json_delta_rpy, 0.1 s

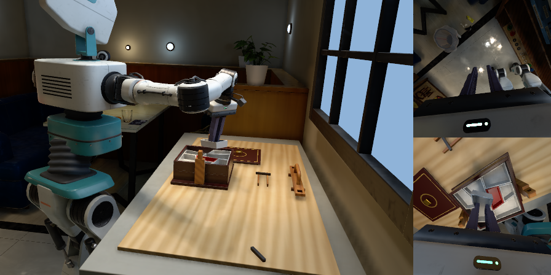R 301 -441 151, 4 21 -98, -96 28 2, 16. L 407 294 183, 1 0 -100, -5 -100 0, 28. Base. Camera -768 -1063 519, 82 50 -27, 53 -85 4

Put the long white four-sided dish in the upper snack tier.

{"right": {"position": {"x": 6.6, "y": 17.1, "z": -2.7}, "rotation": {"roll": 2.0, "pitch": -0.2, "yaw": 5.8}, "grip": 0.18}}
